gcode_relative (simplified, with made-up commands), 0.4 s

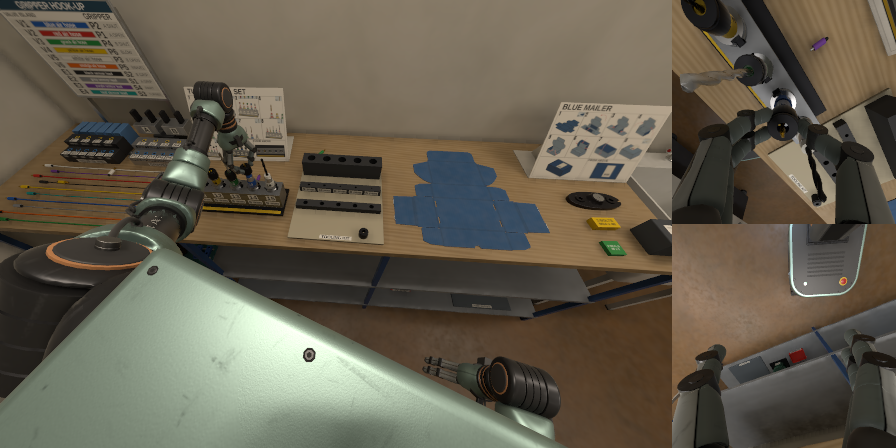R 226 -257 47, 1 0 -100, 1 100 0, 126, tips 0 -75 146, 12 74 147, -12 74 147. L 529 564 197, 0 0 -100, 95 -30 0, 26, tips 0 22 145, 12 -20 147, -12 -21 146. Base. Head 24 57. Camera 116 31 737, 50 23 -84, 41 -91 0

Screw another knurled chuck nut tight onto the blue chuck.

T2 G91 G1 X0.1 Y0.5 Z-22.9 A0.0 B0.0 C0.0 S10.5
